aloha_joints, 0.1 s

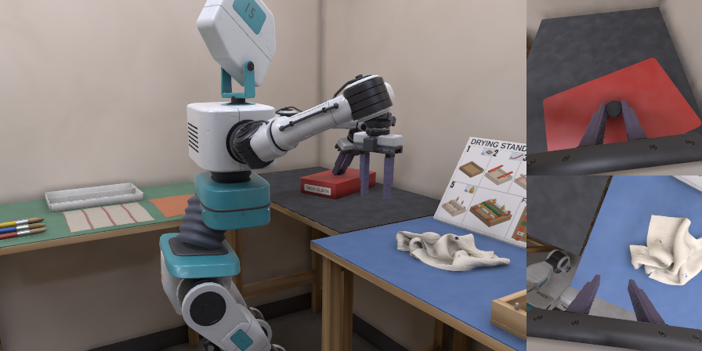R joints 126 50 -115 114 -67 85 32, 397 -222 152, 0 1 -100, 44 -90 -1, 61. L joints 89 23 -91 37 61 -103 -64, 604 421 80, -12 53 -84, 97 25 1, 31. Torso joints 284. Base. Camera -294 -1383 484, 29 93 -21, 95 -30 -1
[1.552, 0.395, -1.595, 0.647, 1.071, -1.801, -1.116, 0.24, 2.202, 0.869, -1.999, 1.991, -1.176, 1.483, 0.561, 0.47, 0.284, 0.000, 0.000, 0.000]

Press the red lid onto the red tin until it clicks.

[1.558, 0.405, -1.582, 0.652, 1.087, -1.810, -1.128, 0.37, 2.204, 0.868, -1.997, 1.987, -1.172, 1.487, 0.559, 0.47, 0.283, 0.000, 0.000, 0.000]
